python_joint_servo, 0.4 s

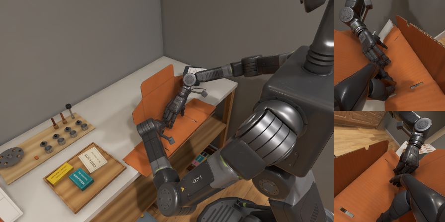R joints 58 26 -76 70 96 -53 -68, 491 -47 845, 11 4 -99, -8 100 3, 96, tips 15 -12 123, 21 105 124, 4 106 125, -13 107 122, -28 104 102. L joints 27 25 -35 88 57 -58 -55, 490 98 839, 29 -1 -96, -24 97 -8, 0, tips 18 -39 124, 23 -51 126, 5 -50 124, -12 -48 121, -27 -50 108. Torso joints 381. Base. Camera -68 613 1639, 53 -56 -64, -75 -66 -5
right.servo_j([1.004, 0.449, -1.331, 1.221, 1.676, -0.926, -1.179])
right.gripper.move(0.096)
right.move_thumb(0.015, -0.012, 0.123)
right.move_index(0.021, 0.105, 0.124)
right.move_middle(0.004, 0.106, 0.125)
right.move_ring(-0.013, 0.107, 0.122)
right.move_little(-0.028, 0.104, 0.102)
left.servo_j([0.469, 0.436, -0.616, 1.536, 0.998, -1.012, -0.966])
left.gripper.move(0.000)
left.move_thumb(0.018, -0.039, 0.124)
left.move_index(0.023, -0.051, 0.126)
left.move_middle(0.005, -0.050, 0.124)
left.move_ring(-0.012, -0.048, 0.121)
left.move_little(-0.027, -0.050, 0.108)
torso.move(0.381)
base.move(0.000, 0.000, 0.000)

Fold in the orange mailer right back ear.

right.servo_j([1.004, 0.572, -1.312, 1.362, 1.690, -0.912, -1.020])
right.move_thumb(0.015, -0.010, 0.124)
right.move_index(0.021, 0.103, 0.125)
right.move_middle(0.004, 0.104, 0.125)
right.move_ring(-0.013, 0.105, 0.122)
right.move_little(-0.028, 0.103, 0.103)
left.servo_j([0.464, 0.425, -0.629, 1.491, 0.998, -1.001, -0.994])
left.move_thumb(0.019, -0.067, 0.110)
left.move_index(0.020, -0.034, 0.117)
left.move_middle(0.005, -0.045, 0.122)
left.move_ring(-0.012, -0.046, 0.120)
torso.move(0.380)
